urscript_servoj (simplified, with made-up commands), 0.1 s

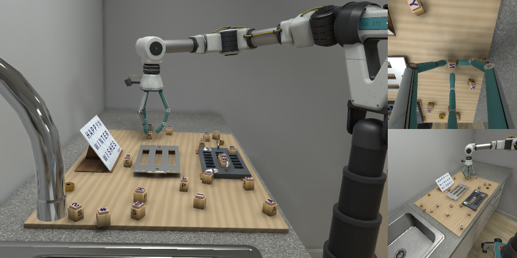R joints 62 70 -66 75 -98 85 -34, 519 -511 47, 0 0 -100, -80 -60 0, 37, tips 0 -25 200, 22 12 200, -22 13 200. Torso joints 461. Base. Camera 935 611 360, -45 -86 -25, -89 46 5
servoj([1.0823, 1.2281, -1.1486, 1.3010, -1.7183, 1.4852, -0.5929])
rq_move(201)
set_thumb([0.000, -0.025, 0.200])
set_index([0.022, 0.012, 0.200])
set_middle([-0.022, 0.013, 0.200])
set_torso([0.461])
set_base([0.000, 0.000, 0.0000])

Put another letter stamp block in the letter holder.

servoj([1.0689, 1.2219, -1.1523, 1.2910, -1.7196, 1.4650, -0.5983])
rq_move(216)
set_thumb([0.000, -0.020, 0.200])
set_index([0.017, 0.010, 0.200])
set_middle([-0.015, 0.009, 0.200])
